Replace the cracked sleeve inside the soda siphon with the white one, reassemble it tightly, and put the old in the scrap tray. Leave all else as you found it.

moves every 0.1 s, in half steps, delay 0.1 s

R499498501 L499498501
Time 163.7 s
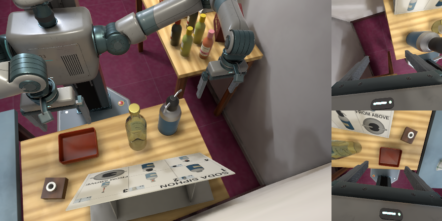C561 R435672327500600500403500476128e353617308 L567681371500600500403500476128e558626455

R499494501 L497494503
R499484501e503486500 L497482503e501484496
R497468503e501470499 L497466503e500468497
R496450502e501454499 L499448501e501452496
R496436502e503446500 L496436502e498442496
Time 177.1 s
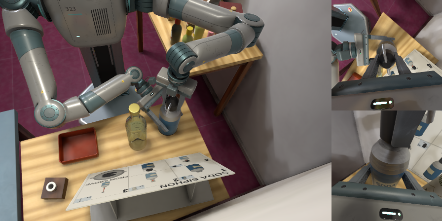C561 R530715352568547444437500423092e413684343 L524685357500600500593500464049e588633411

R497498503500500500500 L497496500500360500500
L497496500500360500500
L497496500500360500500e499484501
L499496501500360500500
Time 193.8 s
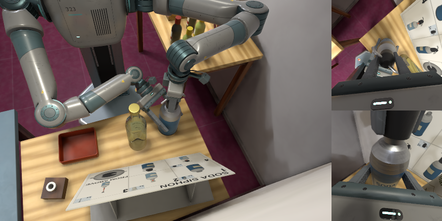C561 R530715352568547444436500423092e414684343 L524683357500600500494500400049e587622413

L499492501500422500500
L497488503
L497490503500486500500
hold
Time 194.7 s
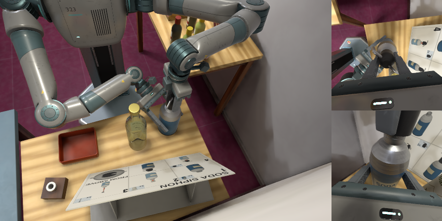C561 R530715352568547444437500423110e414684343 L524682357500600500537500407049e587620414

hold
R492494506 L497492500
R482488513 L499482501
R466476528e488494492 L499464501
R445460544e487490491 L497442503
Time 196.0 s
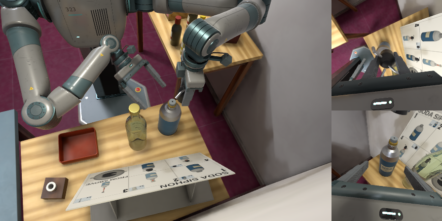C561 R507691373568557455446497416128e412669337 L535661350500600501504501400049e586613415

R427400549509470525500e469362468 L574552456499568499500
R423412529509470525500e438380467 L553576470499568499500
R421432500511470524500e401424468 L532600481499568499500
R418452467512470522500 L514618491499568499500
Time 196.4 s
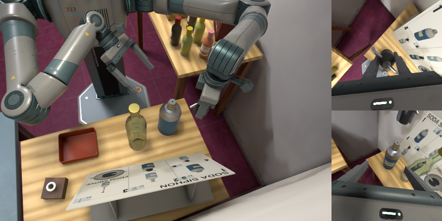C561 R495674381566569469462495408128e408648332 L549668342499600501465500406049e588620415

R419472438512470519500 L503630497499568499500e511560505
R419486416512470519500 L497636500499570499500e509560503
R429494417510474515500 L499638501499568499500e506560500
R445498435507480510500 L497638503500568500500e503562497
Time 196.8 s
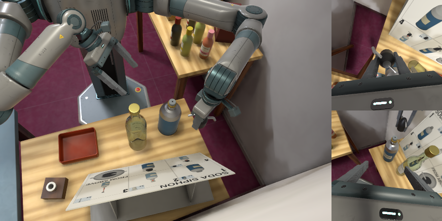C561 R482668372560578485479497402128e384643327 L551690341500600500431500428049e590629416

R465498459504488507500 L500636503500566500500e503562497
L500630503499566501500e498562496
L500612503499556501500e497552494
R497498500500500500500 L497584503497542500500e496540493
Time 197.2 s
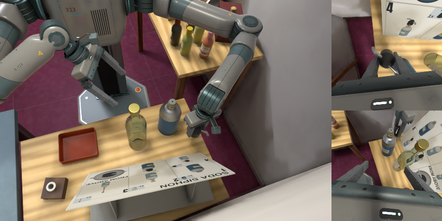C561 R474668363557582493489500401128e369645327 L551713341500600501408500460049e590640416

L496550502499526499500e496524493
L496522502499514499500e497510494
hold
R497500503 L499498501
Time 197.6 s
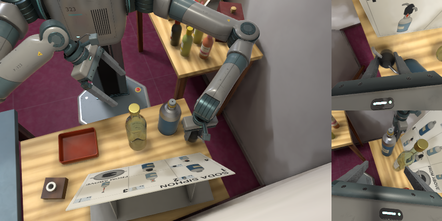C561 R474668363557582494489500401128e369645327 L551725341500600500402500479049e590645415

hold
hold
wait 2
L499506501
L499518501
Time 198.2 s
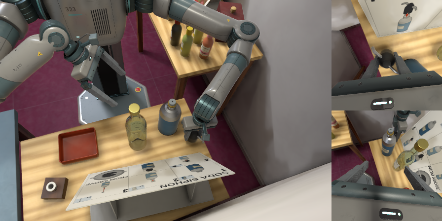C561 R474668363557582493489500401128e369645327 L551725341500600500402500480049e590645415

L499534501
L497542500
L496538502
L497528503
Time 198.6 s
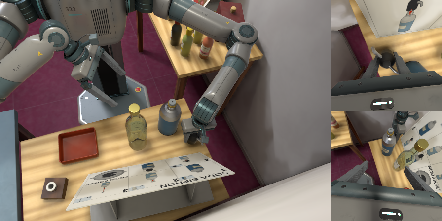C561 R474668363557582493489500401128e369645327 L551731341500600500402500480049e590647415

hold
L499504501
hold
hold
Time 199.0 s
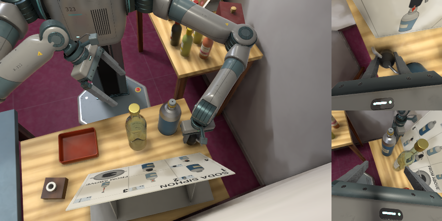C561 R474668363557582493489500401128e369645327 L551734341500600500402500480049e589649415

R510496498500500503485 L499500501500500500527
R525494496500500506460 L499498501
R552488494500500508460 L499488501
R569486493500500511468 L499470501
R568484495500500511500 L499440501
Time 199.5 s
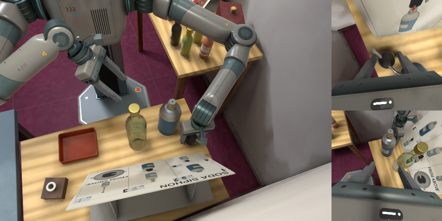C561 R478668362555583494489500401083e374644327 L551734341500600500402500480076e589649415

R552488497500500508500 L496414502
R528492499 L489392500
L477384501500500500492e500448492
L462382500
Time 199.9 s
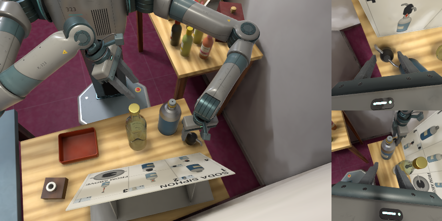C561 R488666361550587494489500401060e386639327 L551722341500600500402500480076e590644416

L448386500500500500494
L434390501
R499498501 L428392501501500499495
L427396508e475448463
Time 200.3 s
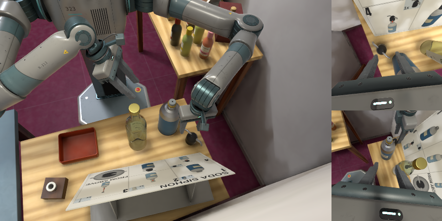C561 R489666361550586494489500401060e386639327 L543703340500600499402500480062e589635413

L430398517e476446470
L438402537
L445408553
L456416571
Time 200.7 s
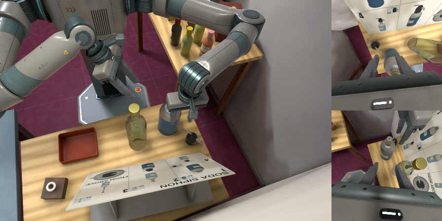C561 R489666361550586494489500401060e386639327 L532686343501600500402501480057e585626408

L463426575501500501497
L472442565
L480460547
L488478527
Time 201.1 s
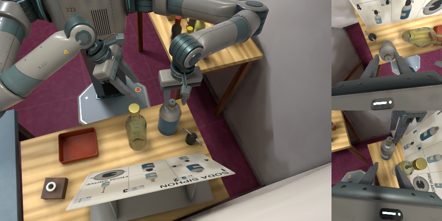C561 R489666361550586494489500401060e386639327 L525673354501600499402500480054e586620411

hold
hold
hold
hold
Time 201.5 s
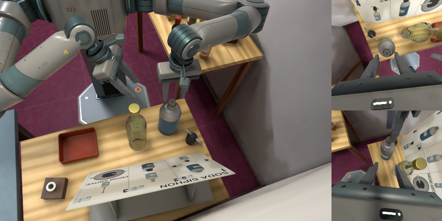C561 R489666361550586494489500401060e386639327 L524670357500600500402500480054e586619412

hold
L496514502
L496532502
L497544503
L499544501
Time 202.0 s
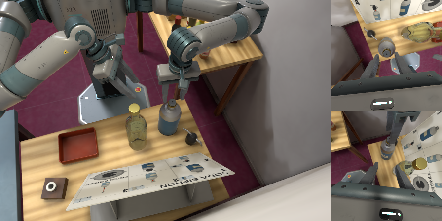C561 R489666361550586494489500401060e386639327 L524673357500600500402500480054e586620412

L499536501e503514500
L497524503
hold
hold
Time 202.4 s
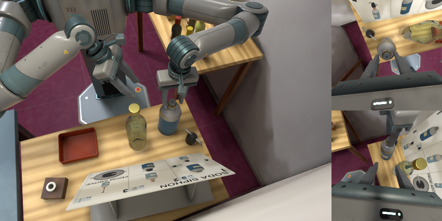C561 R489666361550586494489500401060e386639327 L524680357500600500402500480054e587623413

L499500501
L499500501500500500466
hold
hold
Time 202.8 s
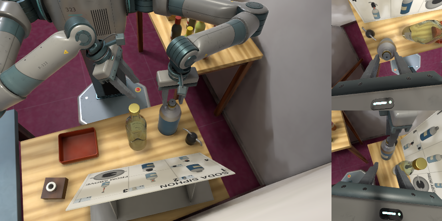C561 R489666361550586494489500401060e386639327 L524680357500600500402500480036e587623413

hold
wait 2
L497484500500500500490
L497468500
L496438502
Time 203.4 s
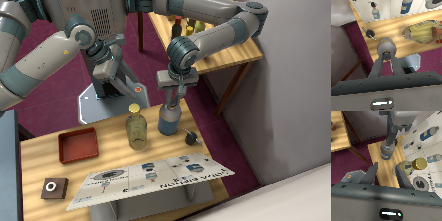C561 R489666361550586494489500401060e386639327 L524679357500600500402500480025e587623413

L496412502
L496388502
R499498501 L497374503e481436496
R511498500 L497368503e476414505
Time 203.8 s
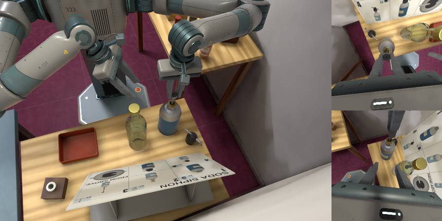C561 R489666361550586494489500401060e386639327 L524665357500600500402500480025e586617412

R532500497 L497366503e471398514
R566502496 L497366503e467394518
R597504492 L499366501e461390524
R617506489500500500500 L503372497e458392527
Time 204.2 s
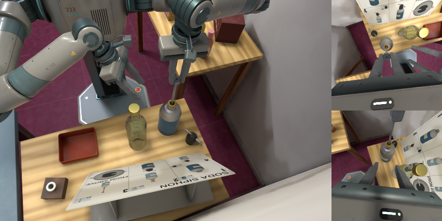C561 R496666360550587494489500401060e391639328 L524642357500600500402500480025e582601415

R620506489 L510384490e457402525
R600504490 L526414475e464428518
R572502493 L545446457e472452507
R538500494 L563474441e479474496
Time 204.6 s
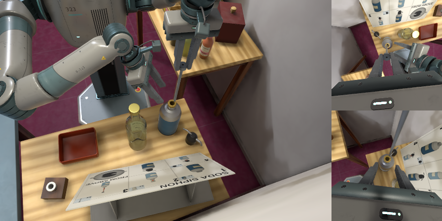C561 R515668358549587495489500401060e407638331 L527624355499600501402500480025e575585419

R515498498 L574490432e484492482
L575496431e488506472
L573498437e489512468
L556500451
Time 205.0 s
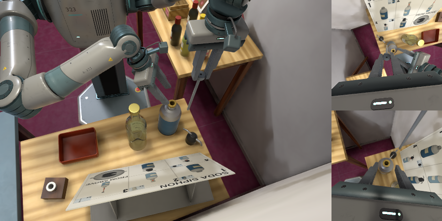C561 R518668358550587495489500401060e411638332 L539622343499600501402499480025e572582418

L540500466
L519500482
L507498493
hold
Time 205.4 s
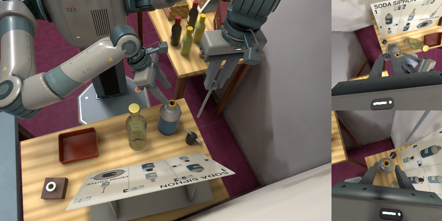C561 R518668358550587494489500401060e411638332 L546623337500600500402500480025e571583414

hold
R503506500
R508516500
R520536499
R527550498
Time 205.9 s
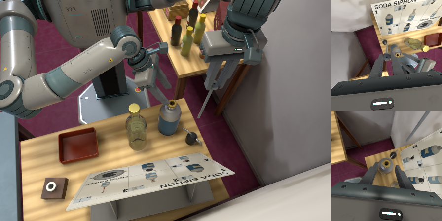C561 R519669358550587495489500401060e411639332 L546623337500600500402500480025e571583414

R530556498
R527550498
R520534499
R510522501
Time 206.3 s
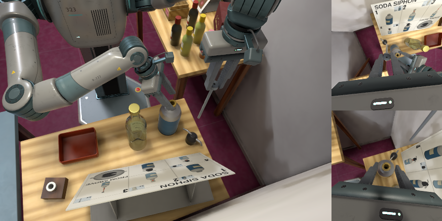C561 R524677357550587495489500401060e414644334 L547623337500600500402500480025e571583414

R504510501
hold
hold
hold
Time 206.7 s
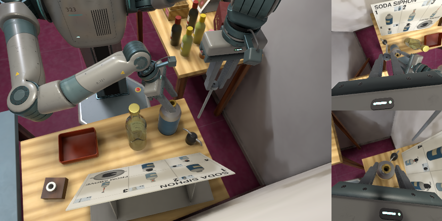C561 R526681357550587495489500401060e415646334 L546623337500600500402500480025e571583414

R497498500500500500467
hold
hold
hold
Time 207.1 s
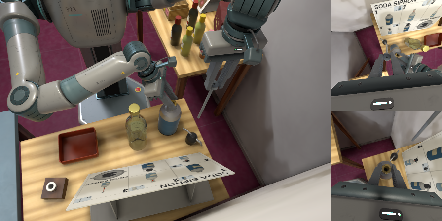C561 R526681357550587495489500401033e415646334 L546623337500600500402500480025e571583414

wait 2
R497488503500500500490
R497476503
R497456503
R497440503
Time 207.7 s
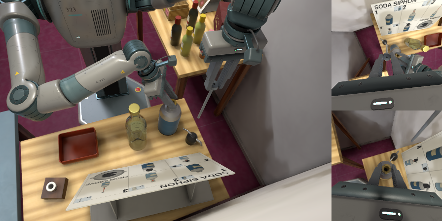C561 R526679357550587495489500401033e416645334 L546623337500600500402500480025e571583414

R496426502
R493418502
R483408498
R469400493499502499500
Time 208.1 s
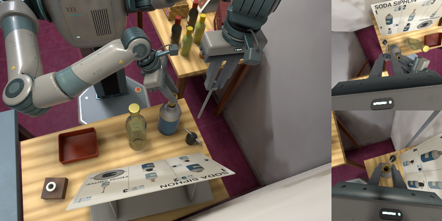C561 R525667357549587495489500401033e417638334 L546623337500600500402500480025e571583414

R450390486500504500500
R434386482500506500500
R419394479500508500500
R409412475
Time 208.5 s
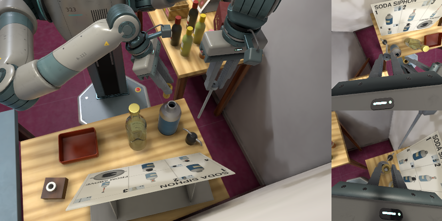C561 R517649354550587493487500401033e413628334 L546623337500600500402500480025e571583414

R394436470500506500500e415464483
R383458467500506500500e400482481
R371478465501508501500e390500480
R366490462
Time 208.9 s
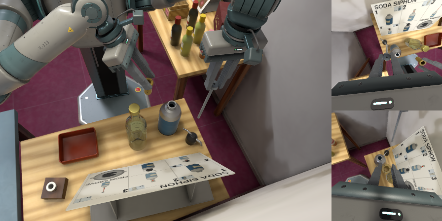C561 R500638349550586491483500402033e399621331 L546623337500600500402500480025e571583414

R361496461500506503500
R360498459500506503500
R360500459500506503500
R361500461500506500500
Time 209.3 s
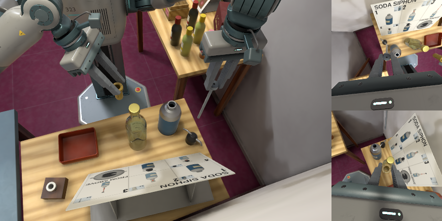C561 R477638342549587489479500402033e378623328 L546623337500600500402500480025e571583414

R366508462500506500500
R374518465500508500500
R390536468501508501500
R406556475
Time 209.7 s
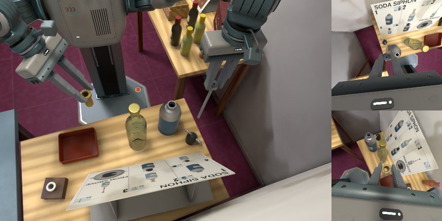C561 R455639335549586487475500403033e356628330 L546622337500600500402500480025e571583414

R426582480500506503500
R443604485499506501500
R457622487500508500500
R464632491500506500500
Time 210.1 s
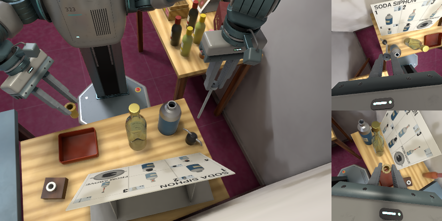C561 R443654331548587486472500404033e341639333 L546622337500600500402500480025e571583414

R469636493500506500500
R470638494500506500500
R470636494500506500500
R470636494500506500500
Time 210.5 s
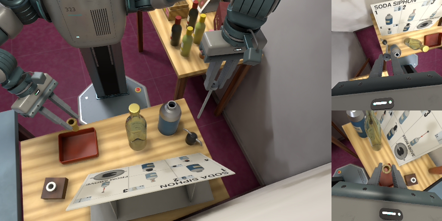C561 R437677330547587484468500405033e331654339 L546622337500600500402500480025e571583414

R471634492500506500500
R473626494500506500500
R477600495500506500500
R484570496
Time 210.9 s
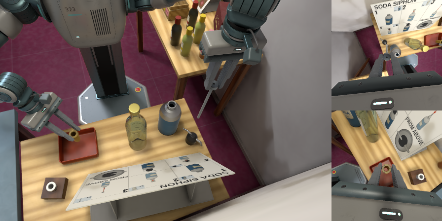C561 R433700328547587483465501406033e322668346 L546622337500600500402500480025e571583414

R490538499
hold
hold
hold
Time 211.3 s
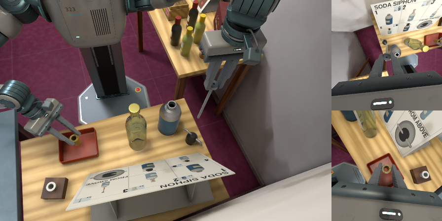C561 R431707328547587482464500407033e319673350 L546622337500600500402500480025e571583414

hold
hold
hold
R503496503
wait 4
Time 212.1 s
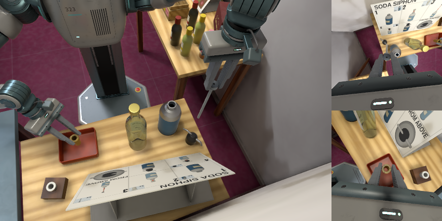C561 R432706328547587482464500407033e320673350 L546623337500600500402500480025e571583414

R499508501
R499520501
R499540501
R500554503
R500558503
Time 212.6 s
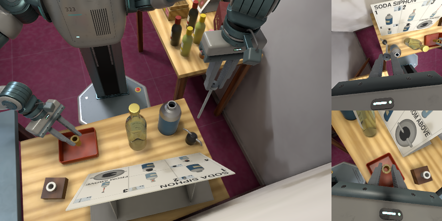C561 R432709328547587482464500407033e319674351 L546622337500600500402500480025e571583414

R499554501
R499538501
R499524501
R500512503
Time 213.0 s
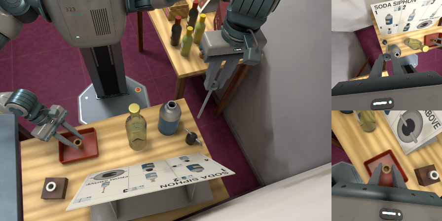C561 R432719328547587482464501407033e319679353 L546622337500600500402500480025e571583414

hold
hold
R499500501500500500523
hold
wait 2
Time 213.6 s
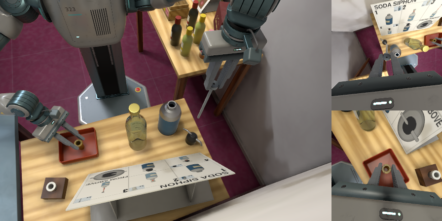C561 R432720328547587482464500407033e318680354 L546622337500600500402500480025e571583414

hold
hold
R497494503
R489478506
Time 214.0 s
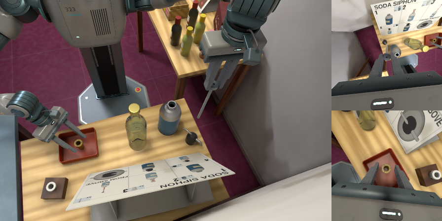C561 R431721328547587482464500407056e318680354 L546623337500600500402500480025e571583414

R476460499500504500500
R461450469501520501500
R451450429500538503503
R444458396502552504500e494466489
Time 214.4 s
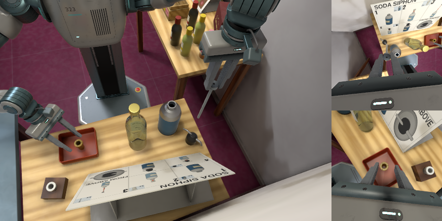C561 R427715325545587480458501409056e316677354 L546622337500600500402500480025e571583414

R441464376500560503500
R440468370499564501500
R443470376496562499500
R456474401496550499500
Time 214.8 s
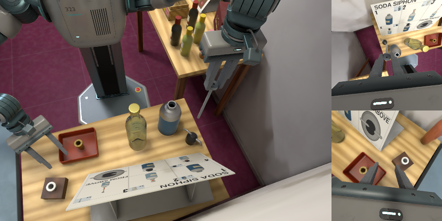C561 R418709305535588466430500429059e316672352 L546623337500600500402500480025e571583414

R467480430497536497500
R482488464
R492494485
hold
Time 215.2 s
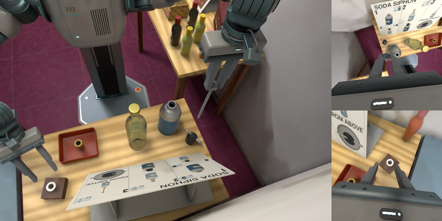C561 R412706293528587459417501444059e317670351 L546623337500600500402500480025e571583414

hold
hold
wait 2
R497516486499502501500
R495534470
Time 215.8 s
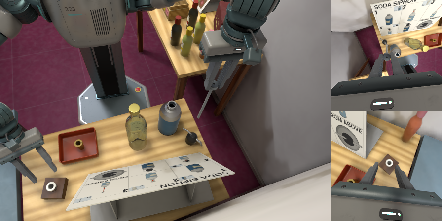C561 R412706293528587459417500444059e317670351 L546622337500600500402500480025e571583414

R500550462
R509556464
R513550474
R512542481
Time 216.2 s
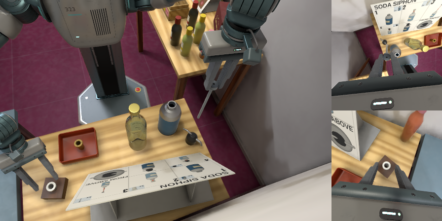C561 R413714286527587458417500445059e319674351 L546622337500600500402500480025e571583414

R509528487
R507518493
hold
hold
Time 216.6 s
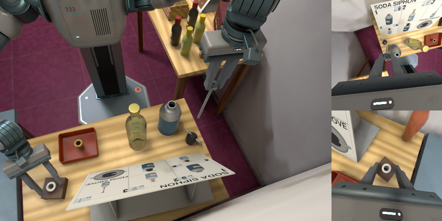C561 R414720284527587458416500445059e321677350 L546622337500600500402500480025e571583414

hold
R499498501500500500468
hold
hold
